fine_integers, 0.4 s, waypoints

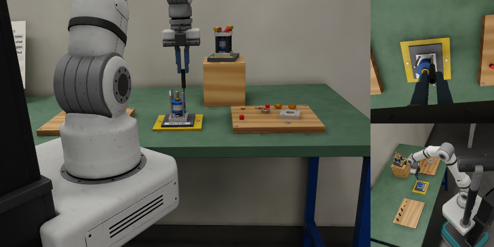R 534 184 173, 0 0 -100, 56 -83 0, 12. Base. Camera -334 -542 383, 72 61 -33, 63 -78 -4
53386,18357,17317,-30005,-9232,-64,1170,0,0,0

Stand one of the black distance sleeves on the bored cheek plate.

53457,18359,12317,-30089,-9259,-28,0,14,0,1
